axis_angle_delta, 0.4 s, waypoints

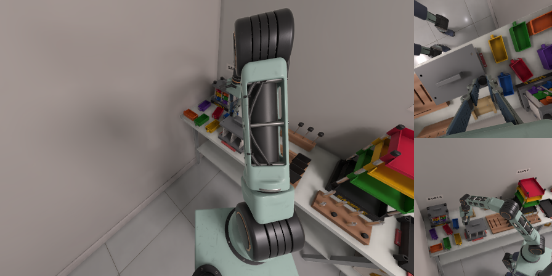R 590 -48 134, 0 0 -100, 81 58 0, 23. Base. Camera -4 130 646, 63 -3 -78, -6 -100 0

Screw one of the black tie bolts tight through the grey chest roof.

position: 0.1 0.2 0.0; rotation: 0.01 0.01 -1.00 46.1; gripper: 0.0
base: 0.0 0.0 0.0
